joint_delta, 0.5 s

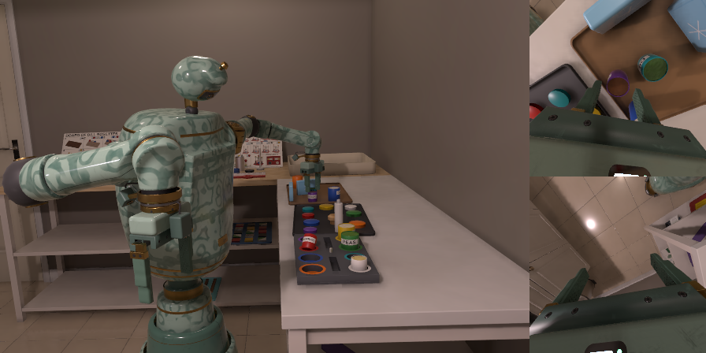R joints 97 98 -78 102 136 -125 48, 341 -563 193, 1 0 -100, -1 100 0, 110. L joints 83 106 -93 78 124 -88 -29, 241 710 66, -1 0 -100, 42 91 -1, 56. Torso joints 310. Base. Camera 751 -1143 490, -36 91 -19, 93 36 -4

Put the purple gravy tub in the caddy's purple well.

L490480452485492572468500
